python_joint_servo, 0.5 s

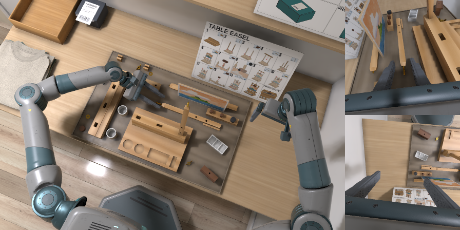R joints 124 41 -101 78 -67 107 -142, 633 -326 366, 0 0 -100, 0 100 0, 128. L joints 77 49 -86 96 120 -49 -56, 638 125 54, 5 -76 -64, -100 -7 0, 44. Torso joints 613. Camera 235 -135 1455, 25 12 -96, 43 -90 0
right.servo_j([2.171, 0.717, -1.764, 1.358, -1.172, 1.865, -2.485])
right.gripper.move(0.128)
left.servo_j([1.335, 0.861, -1.499, 1.672, 2.098, -0.863, -0.983])
left.gripper.move(0.044)
torso.move(0.613)

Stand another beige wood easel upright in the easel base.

left.servo_j([1.307, 0.810, -1.512, 1.662, 2.056, -0.816, -0.958])
